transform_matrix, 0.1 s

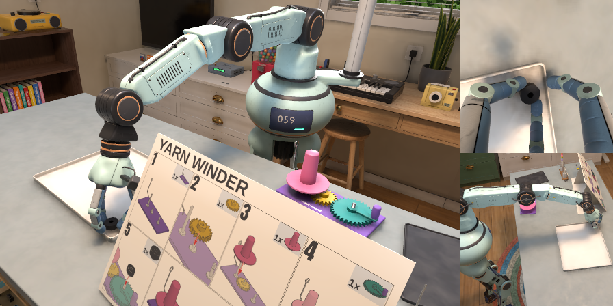R 663 -412 26, 33 -7 -94, 28 -94 17, 34, tips 0 -25 146, 22 12 146, -23 13 147. Base. Camera 1210 -110 515, -88 -8 -47, -11 99 4
matrix: 0.902 0.283 0.328 0.663 0.321 -0.945 -0.069 -0.412 0.290 0.167 -0.942 0.026; gripper: 0.034; thumb: 0.000 -0.025 0.146; index: 0.022 0.012 0.146; middle: -0.023 0.013 0.147
base: 0.000 0.000 0.000

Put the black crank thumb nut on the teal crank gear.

matrix: 0.911 0.288 0.295 0.651 0.320 -0.945 -0.064 -0.404 0.260 0.152 -0.953 0.026; gripper: 0.014; thumb: 0.000 -0.015 0.143; index: 0.011 0.006 0.141; middle: -0.012 0.006 0.142
